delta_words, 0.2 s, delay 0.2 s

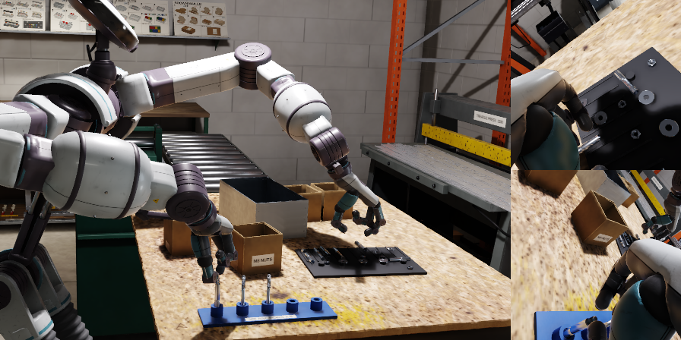R -53 523 1324, 20 98 2, 34 -9 93, 7, tips 24 39 133, 26 77 135, 8 54 93. L 293 553 1762, -15 99 -3, -97 -15 -19, 30, tips 24 -23 136, 24 -92 137, 9 -55 93. Base. Camera 615, 1 21 98, 100 -4 0

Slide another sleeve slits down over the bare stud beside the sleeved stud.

R right 0 close 1t500500500i500500500m500500500 L right 16 away 56 tipaway 2 tipright 7 close 17t500489498i502511498m500500500 B500500500
